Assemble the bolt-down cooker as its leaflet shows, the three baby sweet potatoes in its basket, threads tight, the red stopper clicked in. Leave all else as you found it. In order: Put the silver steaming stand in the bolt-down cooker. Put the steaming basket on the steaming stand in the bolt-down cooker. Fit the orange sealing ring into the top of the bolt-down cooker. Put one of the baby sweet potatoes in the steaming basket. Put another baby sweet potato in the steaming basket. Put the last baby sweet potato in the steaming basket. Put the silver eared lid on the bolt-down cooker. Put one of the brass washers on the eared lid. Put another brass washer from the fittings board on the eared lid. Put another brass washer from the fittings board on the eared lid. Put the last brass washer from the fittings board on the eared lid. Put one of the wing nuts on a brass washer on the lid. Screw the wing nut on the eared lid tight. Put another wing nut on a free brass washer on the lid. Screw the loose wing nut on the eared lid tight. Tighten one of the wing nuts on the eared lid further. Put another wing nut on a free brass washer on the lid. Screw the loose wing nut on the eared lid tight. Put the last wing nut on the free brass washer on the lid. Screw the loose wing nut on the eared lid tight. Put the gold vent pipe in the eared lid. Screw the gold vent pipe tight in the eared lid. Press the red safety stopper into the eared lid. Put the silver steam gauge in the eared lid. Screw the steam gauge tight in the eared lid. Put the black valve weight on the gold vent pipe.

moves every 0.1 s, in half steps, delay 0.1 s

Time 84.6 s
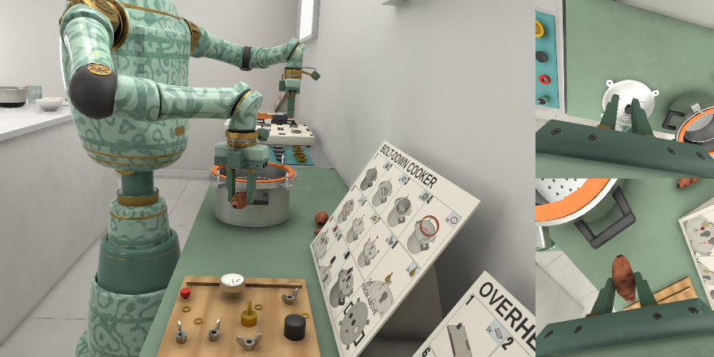C516 R485583473501600499594499467034e423521438 L520551618500600500500500400022e478503677

R506444606500506502500
R507464618500530502500
R507482620500556500500
R507490622500576500500
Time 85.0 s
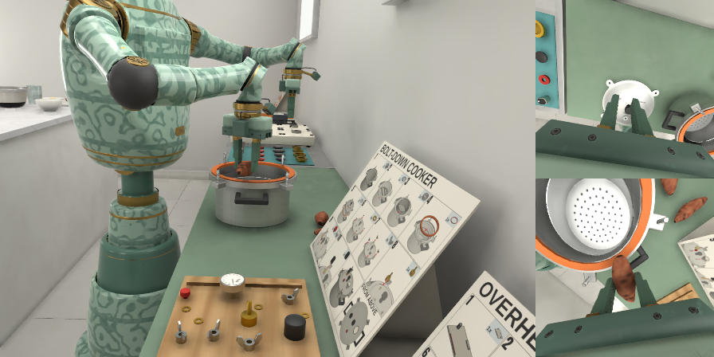C516 R487570499500600499588500452034e438517444 L520551618500600500500500400022e478503677

R507490622502590500500
R507490622502596498500e571488579
R507492620502596498500e568486587
R505492602502582500500e555484578
